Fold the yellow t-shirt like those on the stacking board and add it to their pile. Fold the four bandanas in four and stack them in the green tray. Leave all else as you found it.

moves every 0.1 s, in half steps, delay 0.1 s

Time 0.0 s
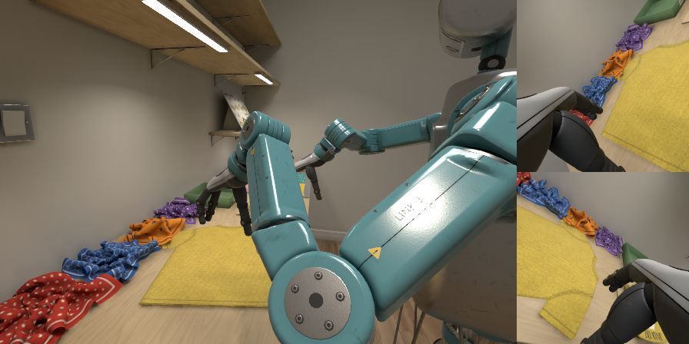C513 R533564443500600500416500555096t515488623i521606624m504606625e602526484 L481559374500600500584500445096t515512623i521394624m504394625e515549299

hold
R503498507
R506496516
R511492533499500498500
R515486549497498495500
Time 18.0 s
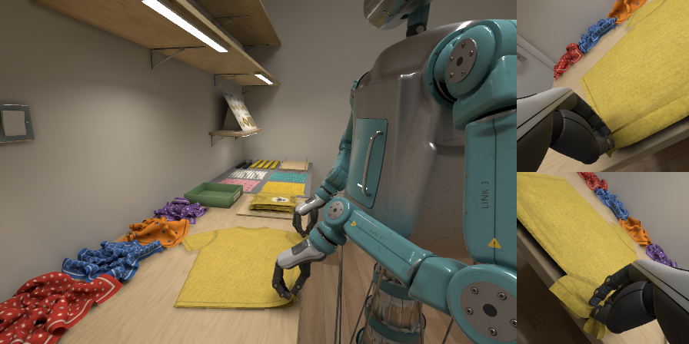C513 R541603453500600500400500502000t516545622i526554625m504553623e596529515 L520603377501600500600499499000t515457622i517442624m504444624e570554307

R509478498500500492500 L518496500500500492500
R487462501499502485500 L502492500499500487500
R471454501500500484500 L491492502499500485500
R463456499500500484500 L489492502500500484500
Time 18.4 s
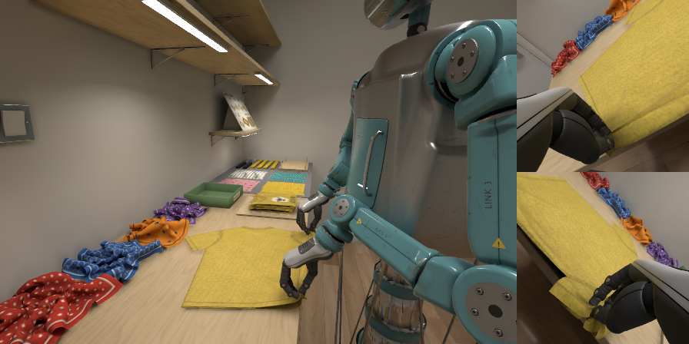C513 R543599453506600499400506502000t516545622i526554625m504553623e596528516 L523602377505600499600495499000t515457622i517442624m504444624e571554307

R457462500499500485500e452502503 L488494499500500484500
R451470501499500487500 L486496499499500485500
R446478502501500488500 L484498500501500488500
R442484501501500486500 L485498501501500488500
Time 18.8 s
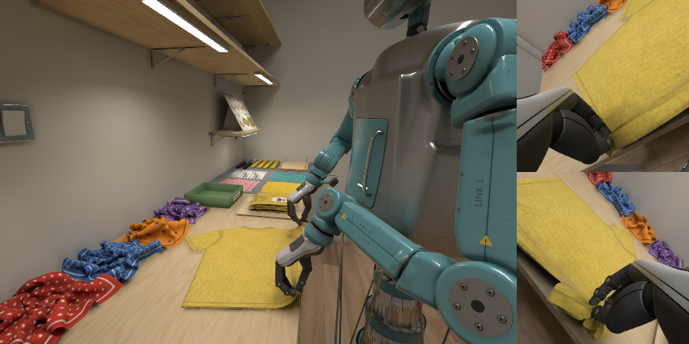C513 R535591453516599499401516502000t516545622i526554625m504553624e587528517 L521601377516599499599484499000t515458622i517442624m504444624e567554309

R440488500499500487500 L485498501499500487500
R440492500499500487500 L485500501499500487500
R442496503500500490500 L485500501501500488500
R442500503500500490500 L485500501501500488500
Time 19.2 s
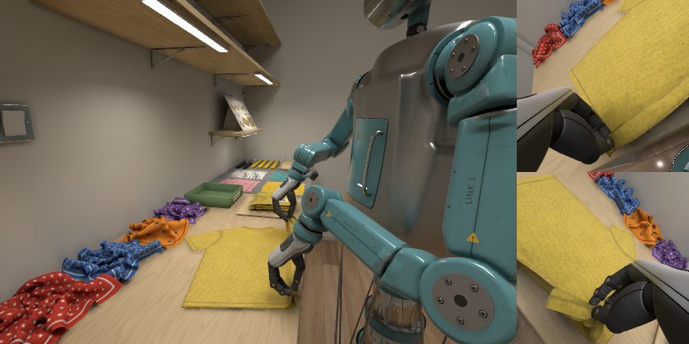C513 R525588453524597499403524502000t516545622i526554625m504553624e577532514 L519601377524597499597476499000t515458622i517442624m504444624e563554311

R442506501500500490500 L485502501498500489500
R442510501499500487500 L484504500498500489500
R442514501499500487500 L486506499501500488500
R442518501501500488500 L485506501501500488500
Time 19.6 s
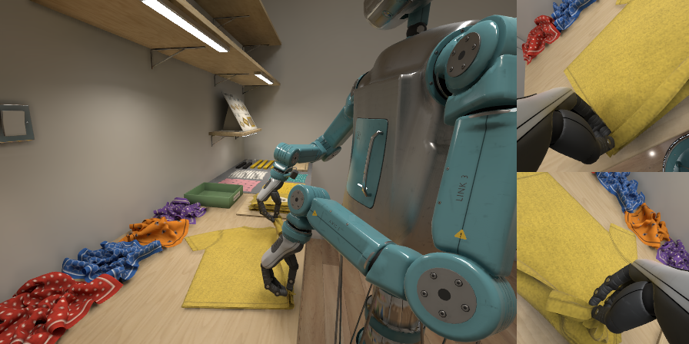C513 R511589453533594499406533501000t516545622i526554625m504553624e567535509 L516601377533594499594467499000t515458622i517443624m504444624e559554314

R447524500501500488500 L485506501501500488500
R451530501499500487500 L485508501499500487500
R456538502499500487500 L488510499499500485500
R461544501501500486500 L490512500500500484500
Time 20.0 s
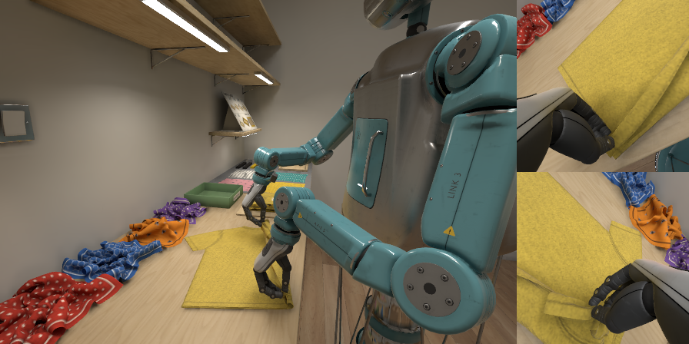C513 R500594453543591499410543501000t516545622i526554625m504553624e557537502 L513602377542591499591458499000t515458622i517443624m504444624e556554316

R471542499501500488500 L492510500499500485500
R482538500500500490500 L494508501500500490500
R489530502500500492500 L498508501500500492500
R494520501 L498506500
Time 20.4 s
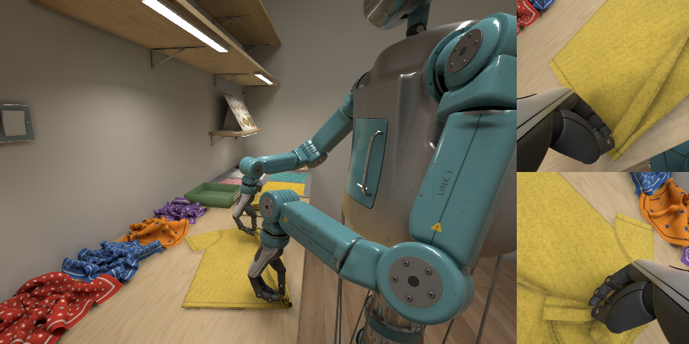C513 R494602453551586499414551501000t516545622i526554625m504553624e551539495 L512604377551586499586449499000t515458622i517443624m504444623e553554318

R498510500 L498502500500500498500
R500504500500500500500
hold
R500500500
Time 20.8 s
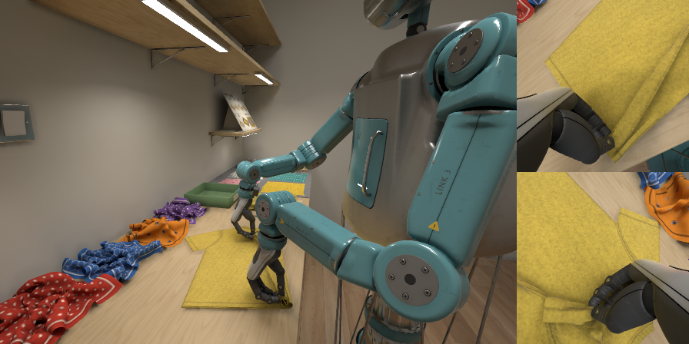C513 R494605453553585499415553501000t516545622i526554625m504553624e550540493 L512605377553585499585447498000t515458622i517443624m504444623e552554319

hold
Rt502520490i494485493m500494497 Lt503479490i503517493m500505497
R500498500t501507497i495493497m500500499 L500498500t502491497i503510497m500501500
R498496500t500493502i496501500m500506501 L500496500t500507501i503499500m500494501
R496494501t500482503i499511501m501513502 L498496500t499518502i502488501m500486502
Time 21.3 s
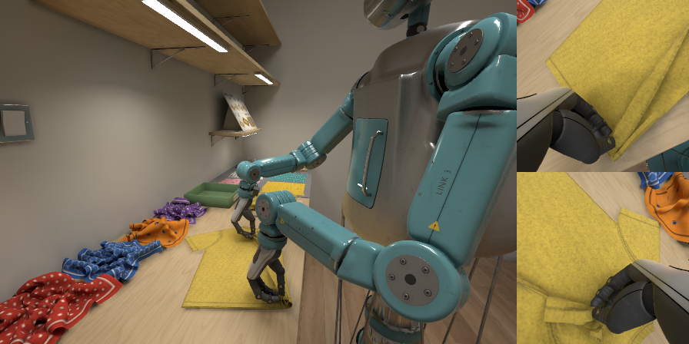C513 R494605453553585499415553501000t514545622i522556625m504555624e550540493 L512605377553585499585447498000t516458622i519443625m504444624e552554319

R496494501t501486502i499506500m501507501 L494496501t499513502i502493501m500493501
R494496501t501485501i499511500m500508500 L492496500t499514502i501489501m500492501
R490496500t500490500i499509500m500508500 L490496500i501494500m500495500
R486496499i500508500 L488496499t500505500i500495500
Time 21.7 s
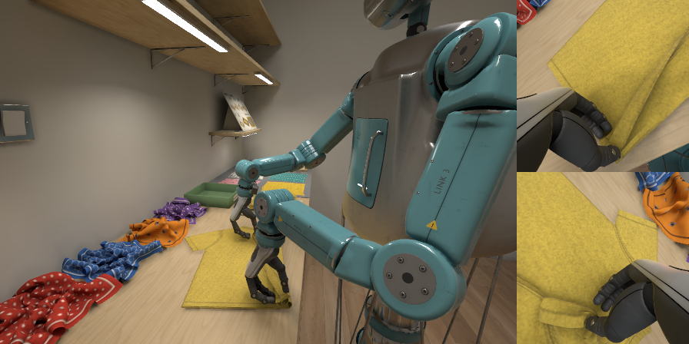C513 R493604454553585499415553501022t515528624i521565625m504565625e549539493 L510604377553585499585447498026t515474625i521433625m504433625e551553319

R482496500 L479496501
R473494502501500502500 L471494501500500502500
R465492502501500506500 L463492499501500506500
R459488500500500510500 L459488500500500510500
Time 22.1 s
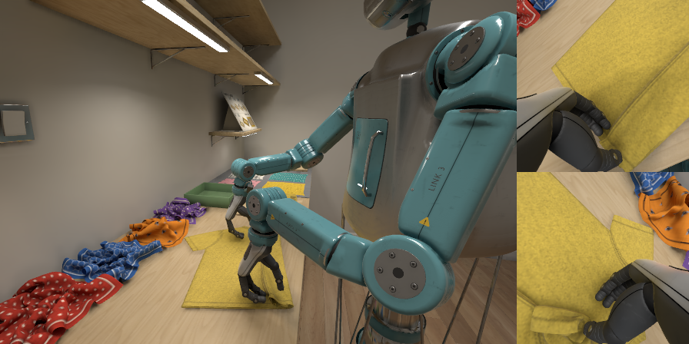C513 R489603454552585499415552501033t515523624i521571625m504571625e546539491 L506603377552585499585448499033t515477624i521430625m504429625e548552320

R454482501501500515500t500498500i500502500m500502500 L454484501501500515500t500502500i500497500m500498500
R454480501500500518500 L454480501500500516500e480490497
R455476500501500521500e488488505 L457476500499500520500i500498500e483490494
R457474500501500521500 L459474500499500520500e487492493
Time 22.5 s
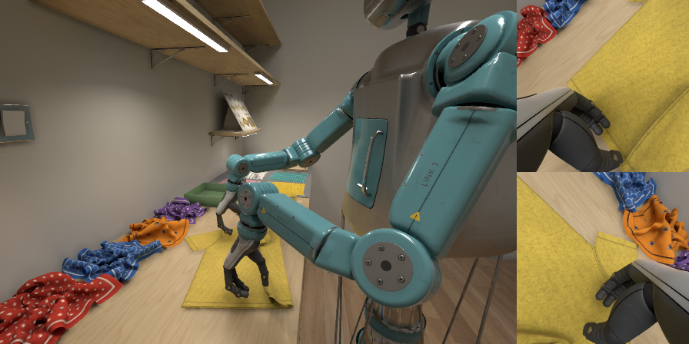C513 R478599454542591499409542501037t515521624i521573625m504573625e543537490 L496599377543590499590457499036t515478624i521427625m504428625e545551321

R459470500499500520500 L463472501501500521500
R461468501500500518500 L463470499502500519500
R465470502500500516500 L467468500500500518500
R471472501500500516500 L473470500500500516500
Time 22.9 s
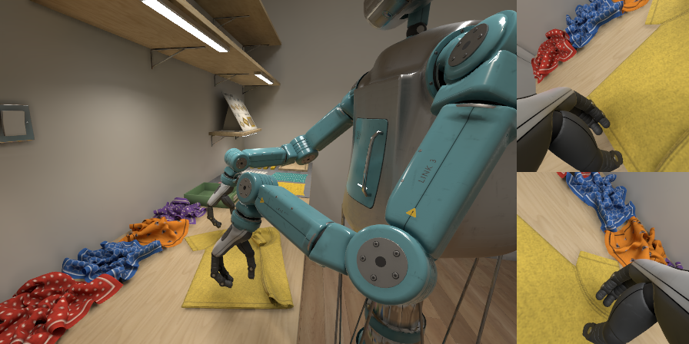C513 R470594454531595499405531501037t515521624i521573625m504573625e541535491 L488594377531595499595469498037t515479624i521427625m504427625e542549320

R477476501501500513500 L481476502501500513500
R485482501500500508500 L487484501500500508500
R490490500 L492490500
R496498501500500502500
